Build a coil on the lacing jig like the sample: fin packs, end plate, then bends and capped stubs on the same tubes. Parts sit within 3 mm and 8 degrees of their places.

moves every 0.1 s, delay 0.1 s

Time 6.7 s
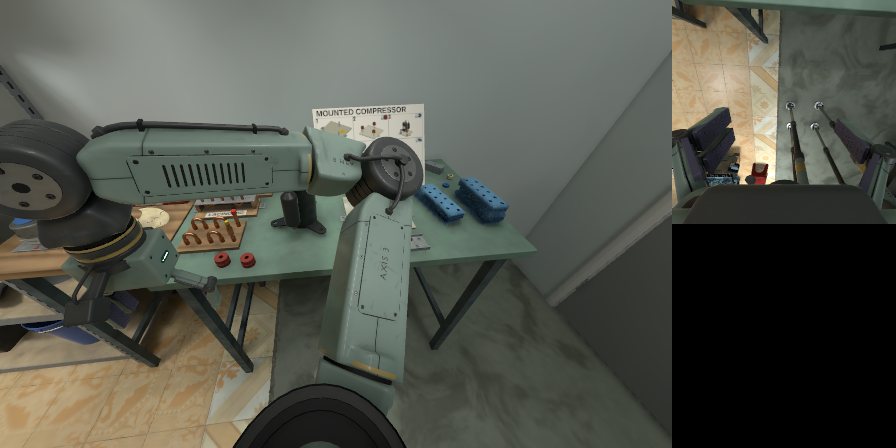C541 R435583292500600500599500516120e517542324 E491541

hold
R503500503
R508500509
R517500519
R526500530
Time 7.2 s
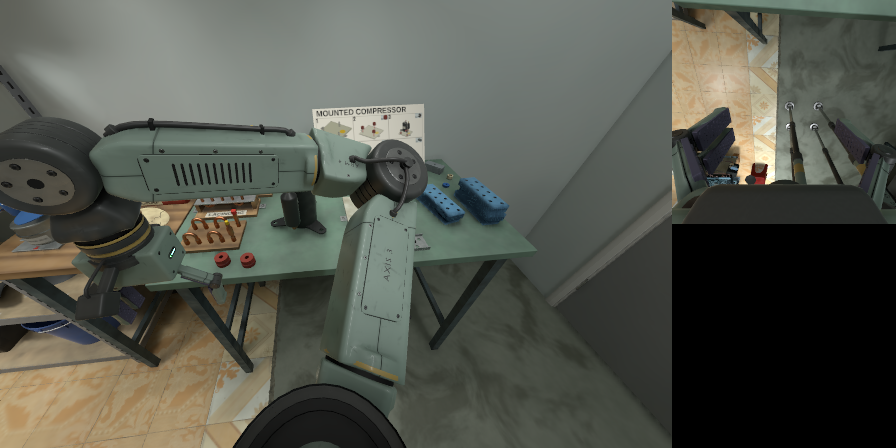C541 R438583296500600500599500516120e521545324 E491541

R533500537e543510488
R538500540e547504481
R541500539e548498474
R542500537e544501474
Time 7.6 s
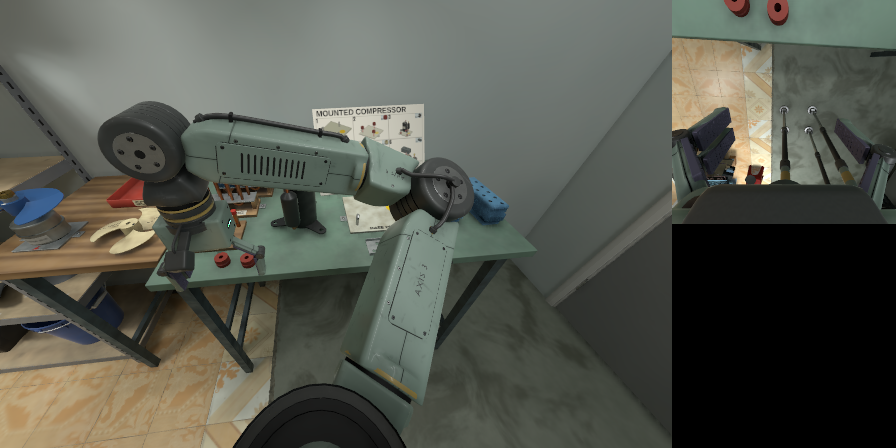C541 R453583312499600499599501516120e540548317 E491541

R545500536e541497470
R546500534e538499470
R548500532e535495466
R547500528e530497468
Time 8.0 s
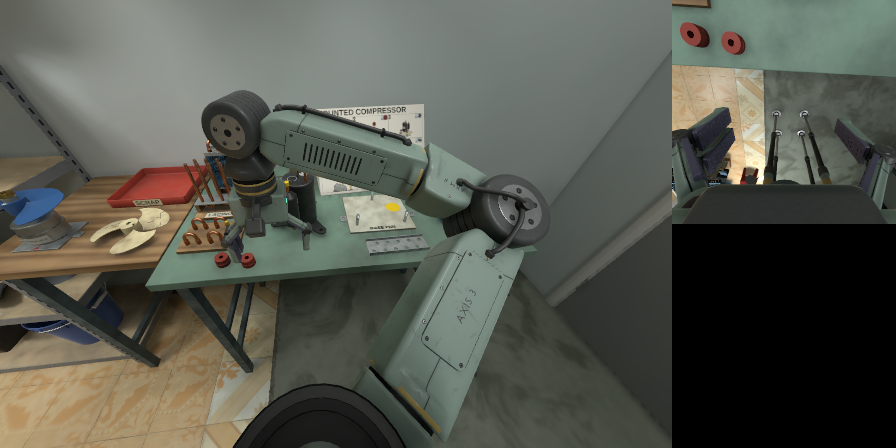C541 R472583326499600499599501516120e556548304 E491541

R550499527e527501470
R550500525e524498469
R552500523e522499470
R553500520e520503472
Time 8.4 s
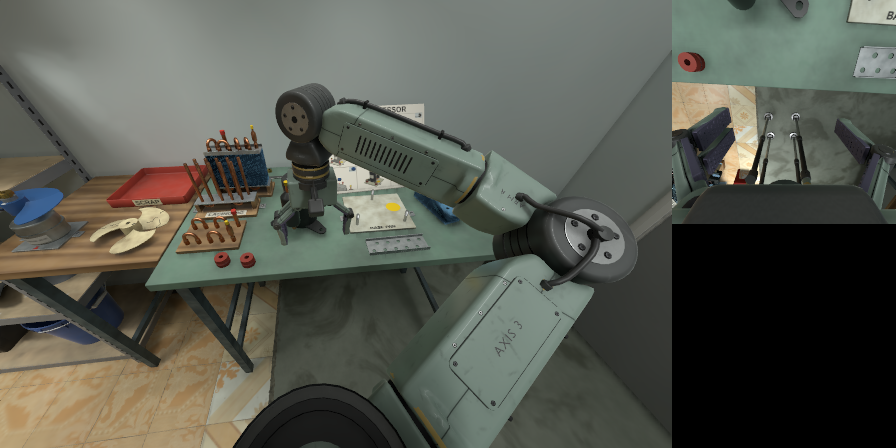C541 R494583337499600500599501516120e567548291 E491541

R553500518e517498470
R553500516e514496471
R547499512
R538500509
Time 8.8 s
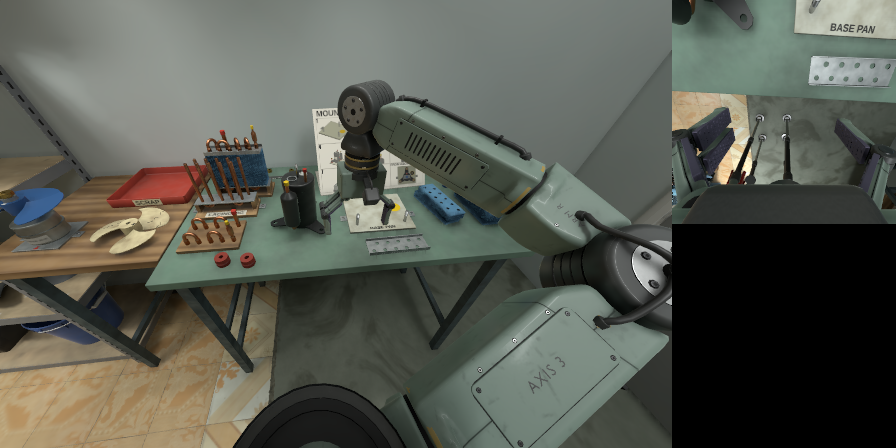C541 R516583344499600500599501516120e574548280 E491541

R523500506
R509500503
hold
hold
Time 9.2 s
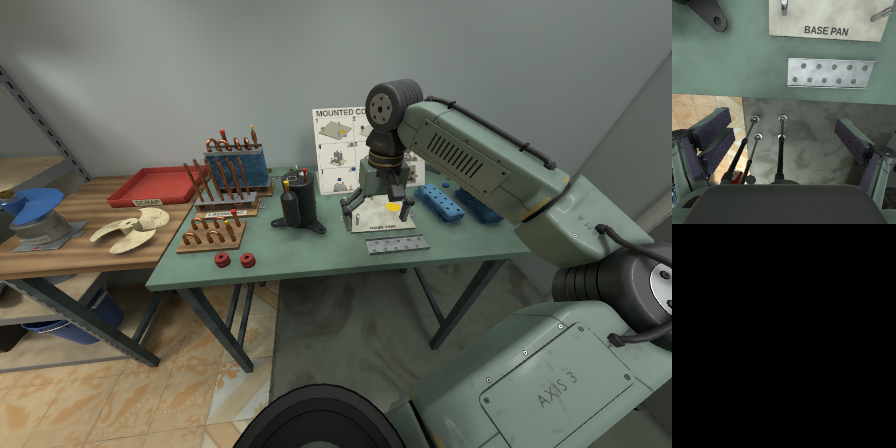C541 R522583345500600500599500516120e575550278 E491541

hold
hold
B501500499
B507502494
B517504486
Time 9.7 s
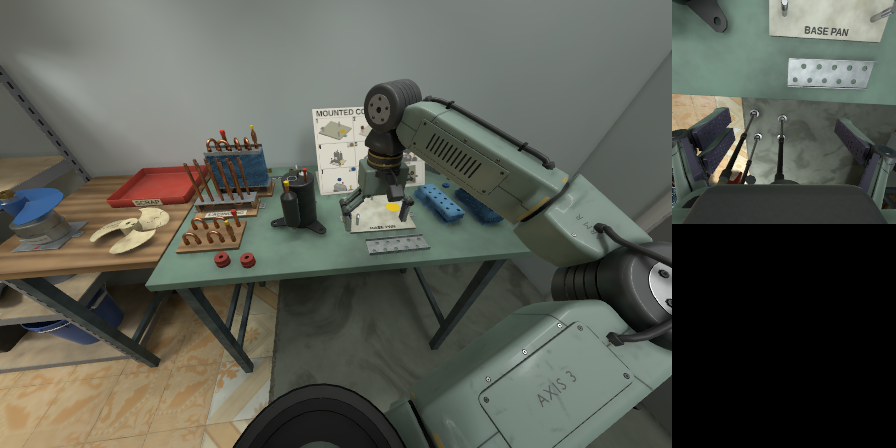C541 R522583345500600500599500516120e575550278 E491541

B528507476
B539509467
B549511459
B557512452
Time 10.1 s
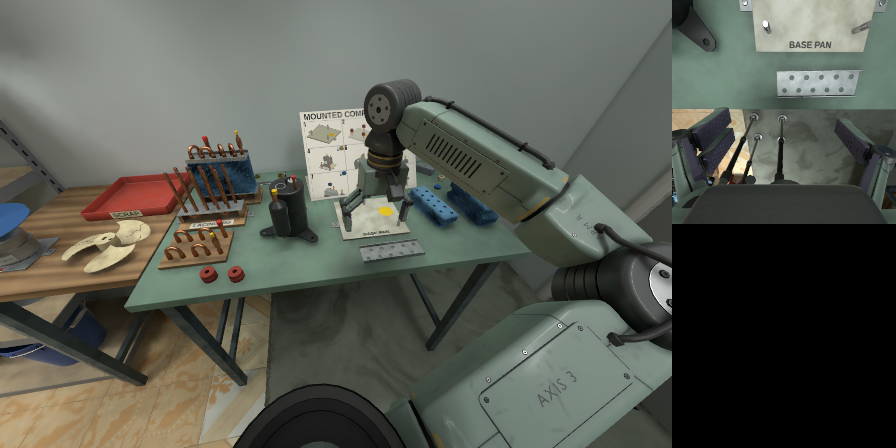C541 R522583346500600500599500516120e575550280 E491541

B563513447
B565513444
B566513444
B565513445
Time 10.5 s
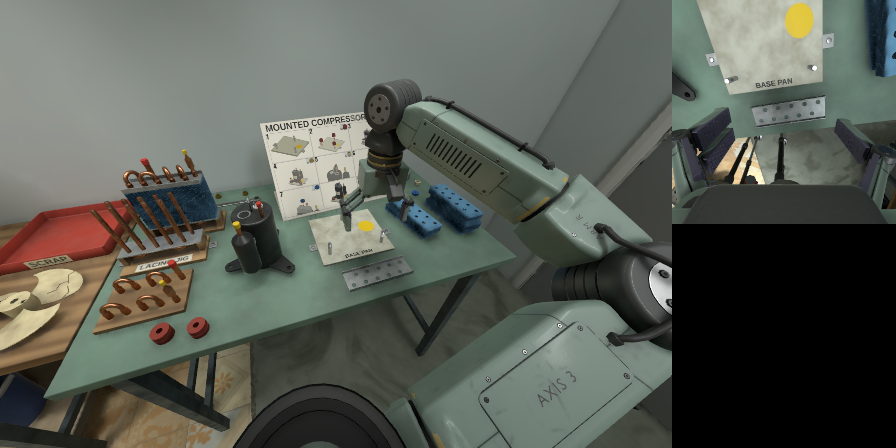C541 R522583345500600500599500516120e575550278 E491541

B562512447
B556511452
B550511457
B540509465
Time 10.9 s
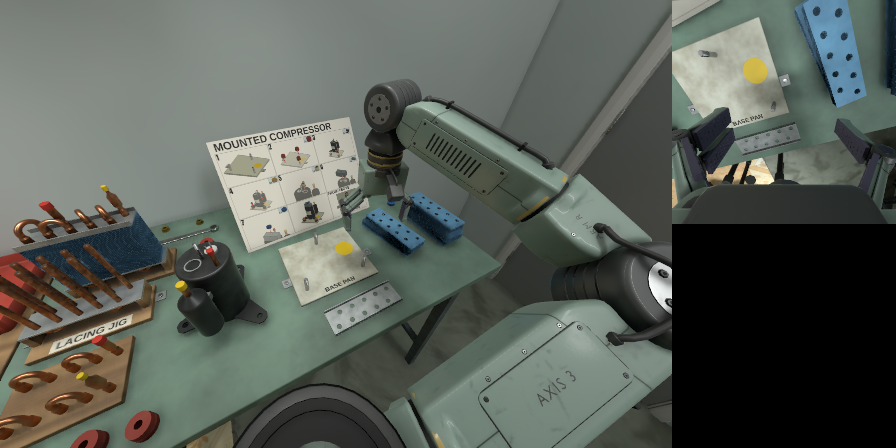C541 R522583345500600500599500516120e575550279 E491541

B531507473
B519504483
B508502493
hold
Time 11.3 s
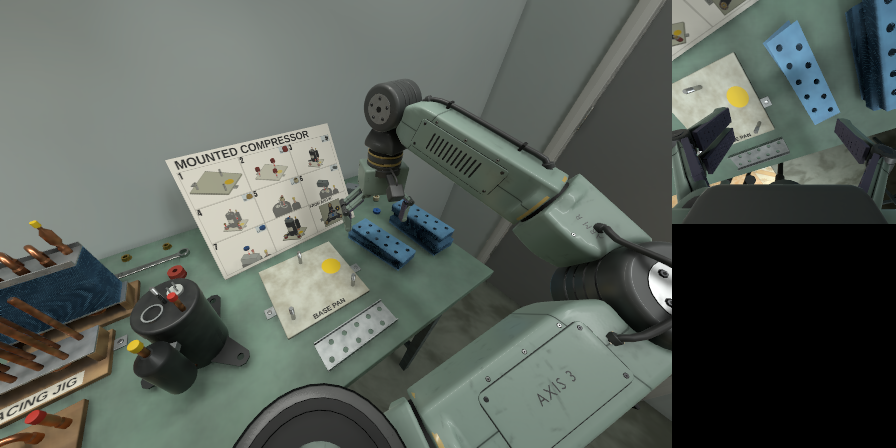C541 R522583345500600500599500516120e575550278 E491541

hold
hold
hold
hold
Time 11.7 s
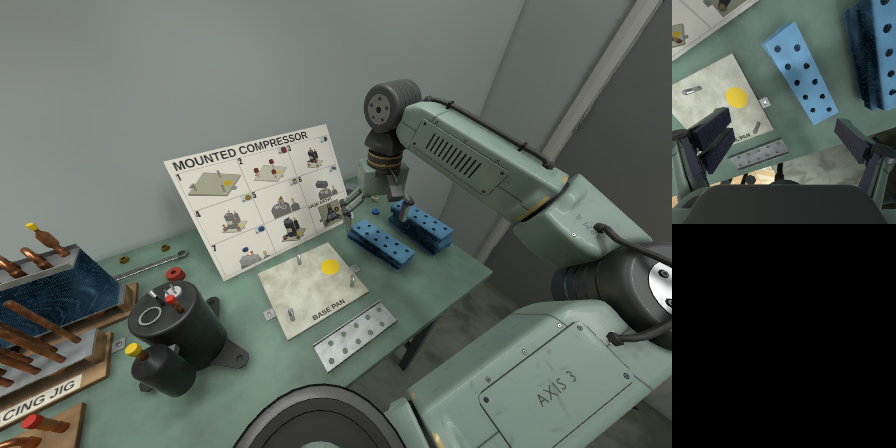C541 R522583345500600500599500516120e575550278 E491541

hold
E509497
E532489
E563479
E587471
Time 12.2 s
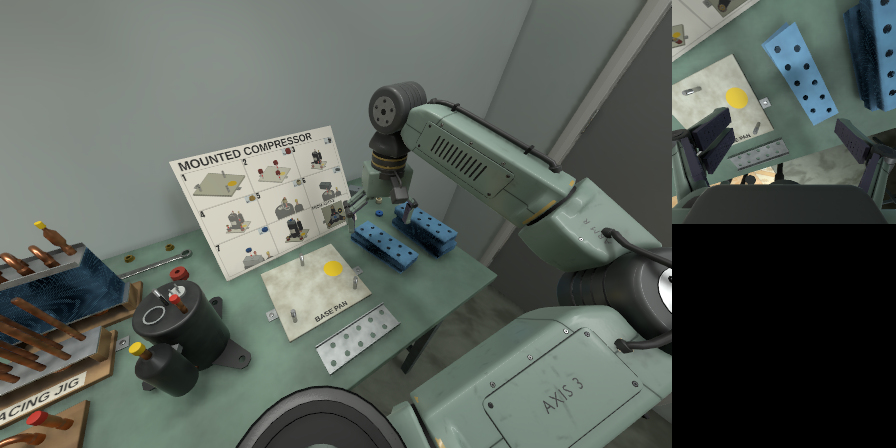C540 R530584343500600500600500509120e578551273 E495540

E592470
E572476
hold
hold
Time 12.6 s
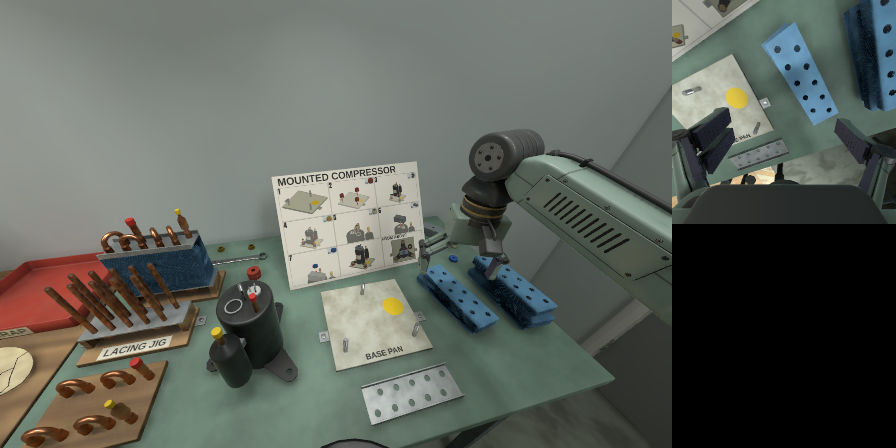C533 R568587325500600500597500475120e590553242 E515533

hold
hold
hold
hold
hold
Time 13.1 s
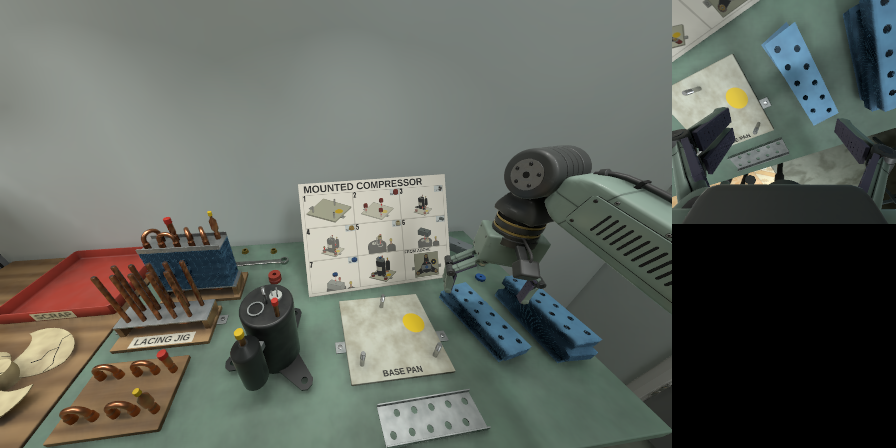C532 R572587322500600500596500471120e590554238 E517533

R511499497503497499460e498496488
R524498494506494498460e497496476
R534497491509492498460e498504469
R538497491511490498460e501517468
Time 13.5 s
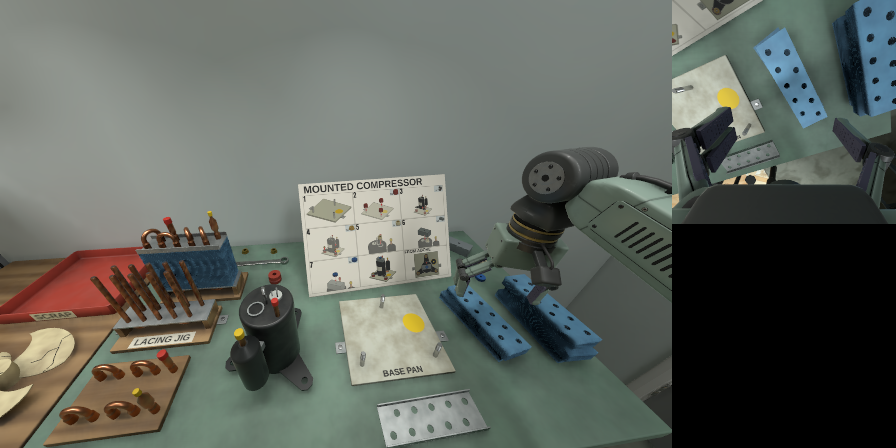C532 R580586320502600508598500478110e589554230 E517533

R542497490513488498462e502525469
R545497489513488498500e501527471
R547497488513489498500e500527474
R548497488513489499500e500527480
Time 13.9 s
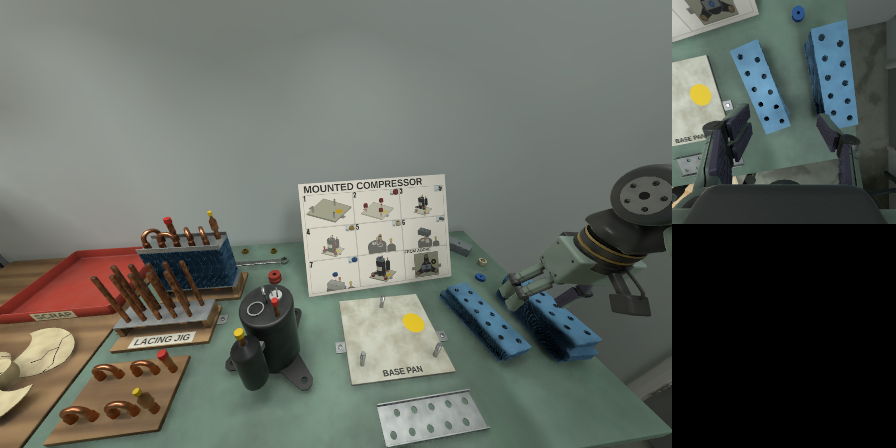C532 R599585315501597526600500495074e590564218 E517533

R549496488513489500500e500525485
R546498489512489500500e500523490
R536501492511490500500e500521493
R522505495509492500500
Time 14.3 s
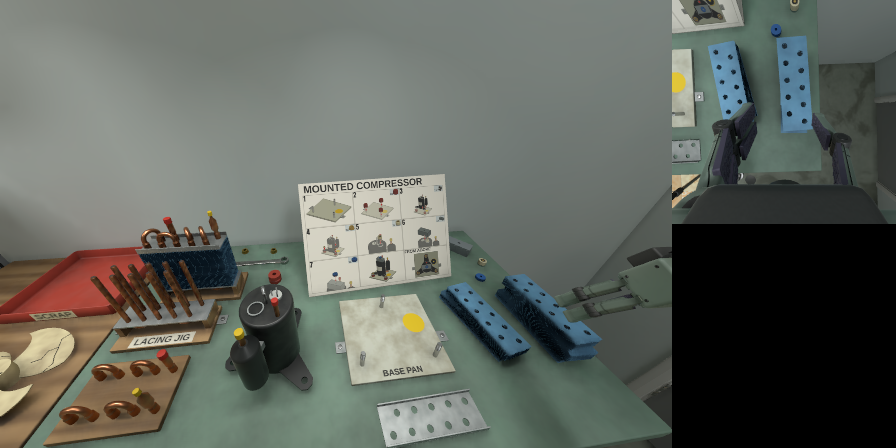C532 R617584311495590543599501511072e590574213 E517533

R511505497505495500500
R504504499
hold
hold
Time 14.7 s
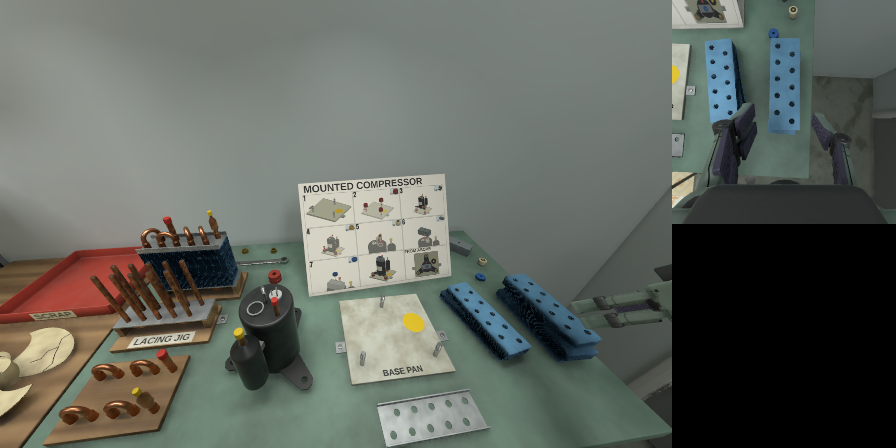C532 R620585310492588546599500516072e590578212 E517533

hold
R499511501
R500523501
R500531501
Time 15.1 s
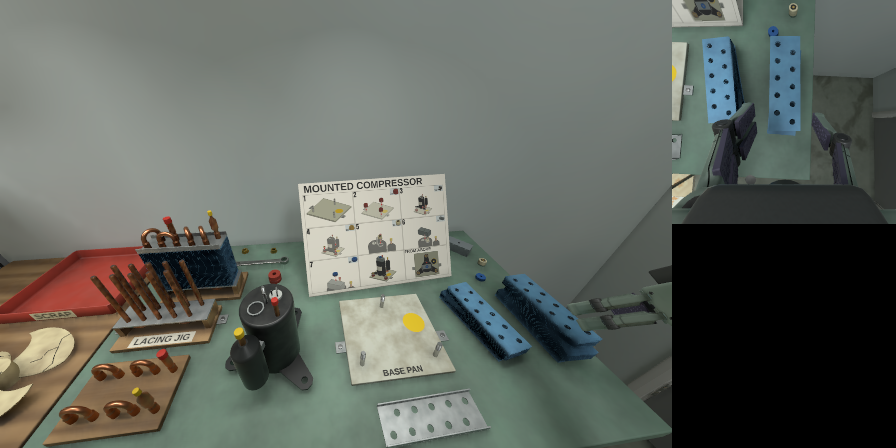C532 R620592310493588546599500515072e590581212 E517533

R500532501e497520493
R500527500e496515491
R500521500500501499480
R500512500
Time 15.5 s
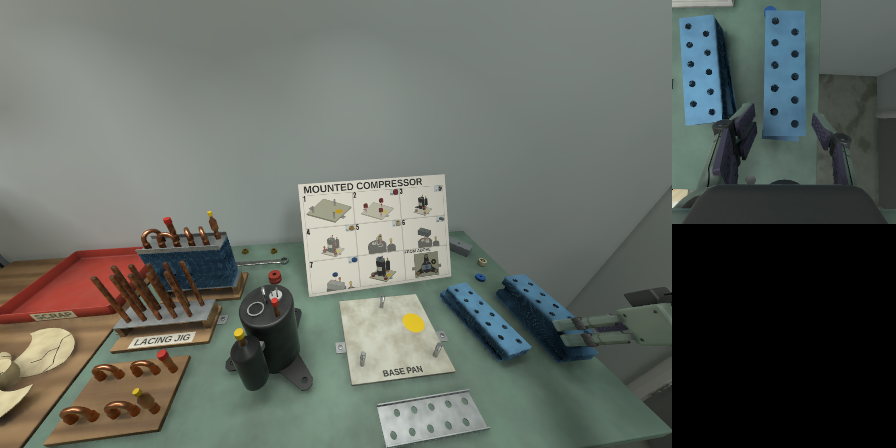C532 R620601310493588546599500515072e589588209 E517533

R500505500500500500500
R500502500
hold
R500500500500500500494
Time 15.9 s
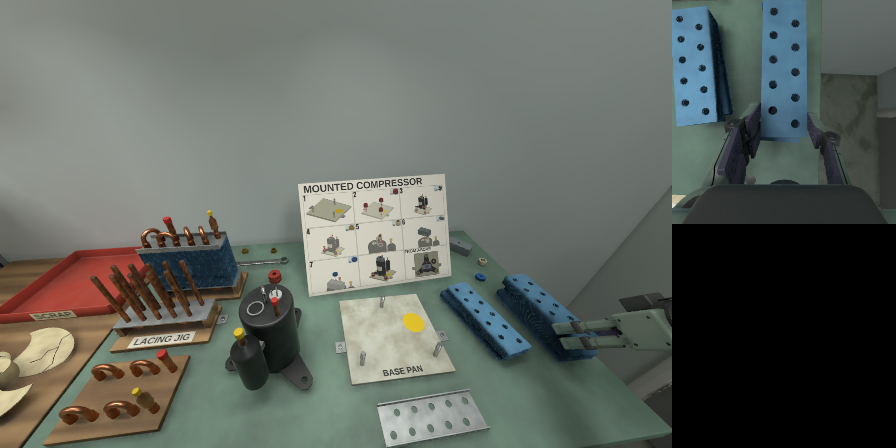C532 R620603311493588546599500515055e589589209 E517533

hold
hold
hold
R499489500500497500500
R497475500500494500500
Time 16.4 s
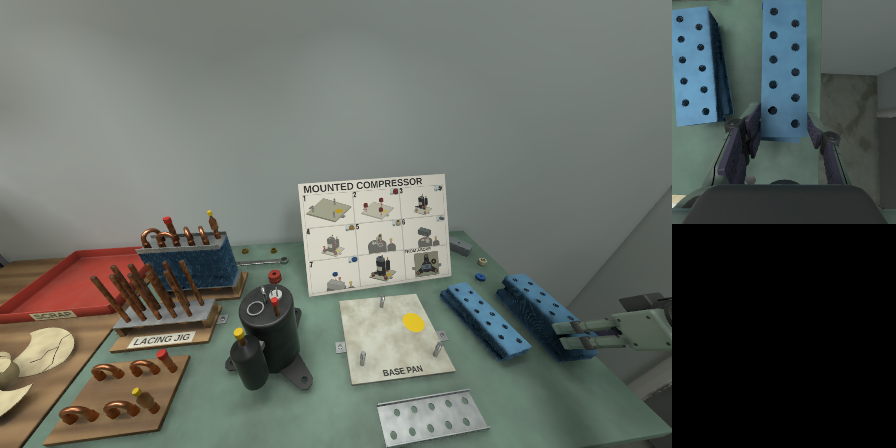C532 R620601310492588546599500516055e589588209 E517533

R489461502501489500500e505477509
R479453502501485500500
R469453503501483500500
R462455504501482501500e503476513
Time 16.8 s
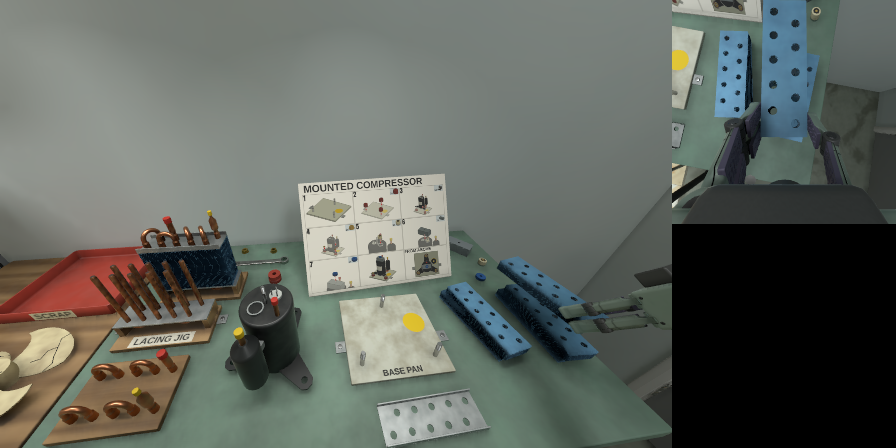C532 R610581311482588544592499538055e591578214 E517533

R456461505501482501500e499470505
R452466504500483501500e498471504
R448473505500485501500e499480507
R447478506501486501500e501489510
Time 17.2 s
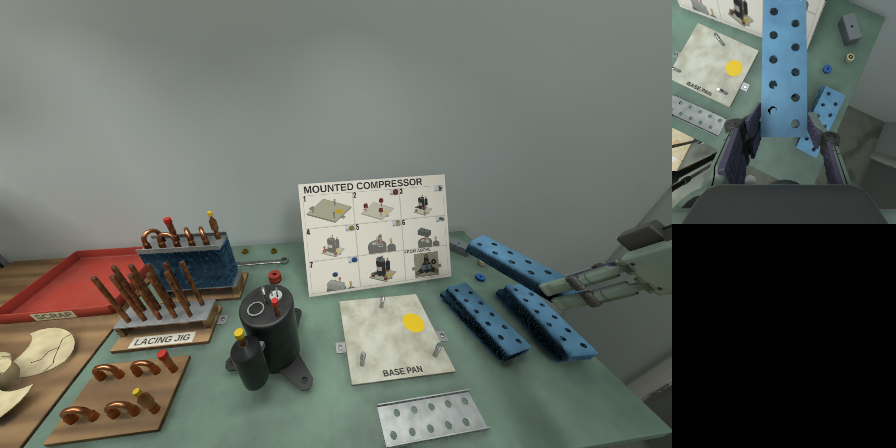C532 R592569313473588540582499557055e590568217 E517533

R446482506501487501500e501491510
R443485505501487501500e501491511
R443489505500488501500e502493514
R442491506500489501500e502493516
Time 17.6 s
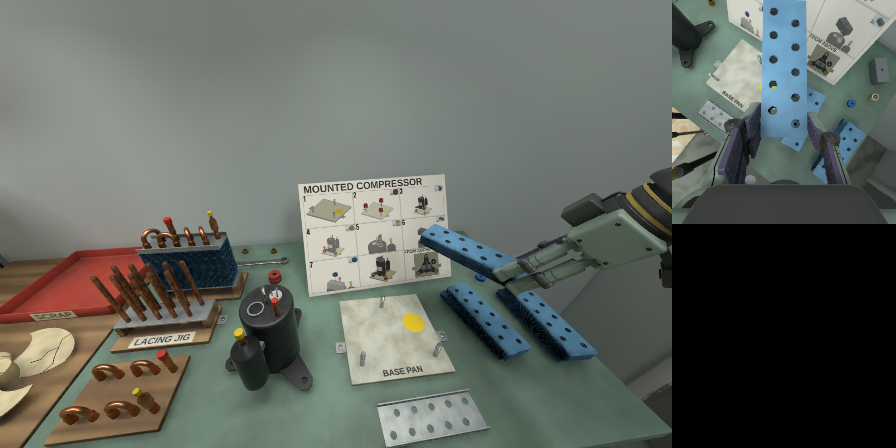C532 R569563315466587535571499571055e591564222 E517533

R443493506500490501500e502493518
R442495506501490501500e501491518
R441496506501490501500e500489520
R442497506500490501500
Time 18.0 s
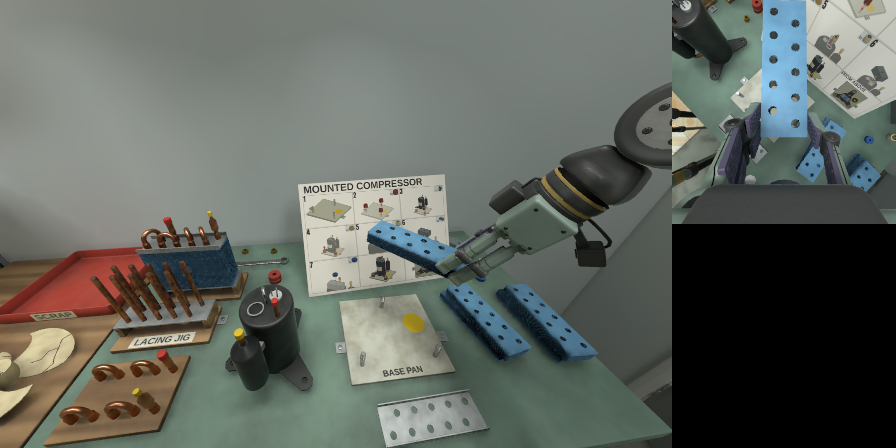C532 R544560318461587530559499580055e591559229 E517533

R442498506500491501500
R442499506500491501500
R442499506501491501500
R442499506501491501500e494485535
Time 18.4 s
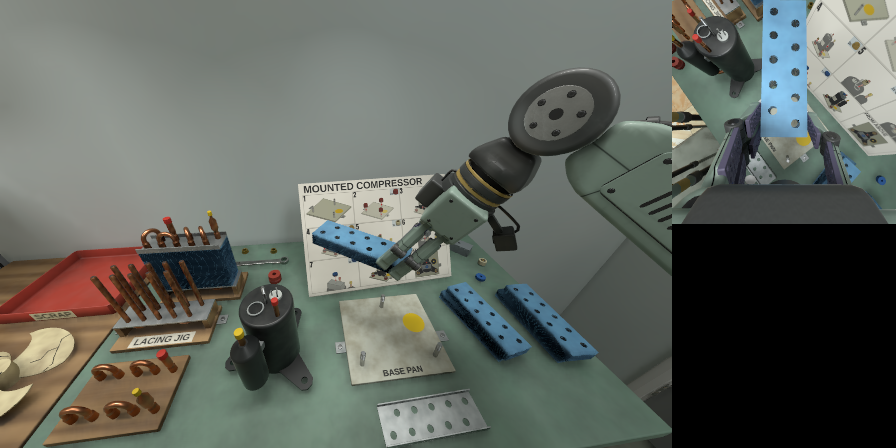C532 R520560320458587524548499588055e590554243 E517533

R442499506500492501500
R441500506500492501500e490489546
R442500507501492501500e488498556
R442500507501491501500e483497558
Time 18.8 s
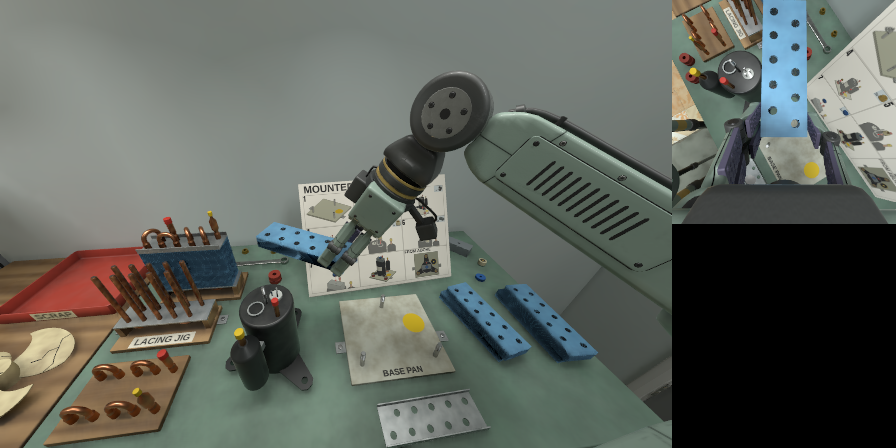C532 R495560323455587519537499593055e586549262 E517533

R443499506501492501500e478498558
R442499506501492501500e473496556
R441500506500491501500e467498558
R442500506500491500500e463497554
